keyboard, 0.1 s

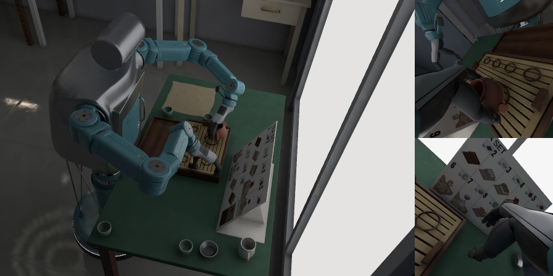R 83 1159 973, 0 100 0, 97 0 -25, 69, tips 15 5 124, 21 88 125, 4 89 125. L 133 1180 1227, 0 100 0, 51 0 86, 80, tips 15 1 124, 21 -93 125, 4 -94 125. Base. Camera 1280, 6 71 70, 100 -8 0

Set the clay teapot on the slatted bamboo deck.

L> a3 f4 s1 e3 x15
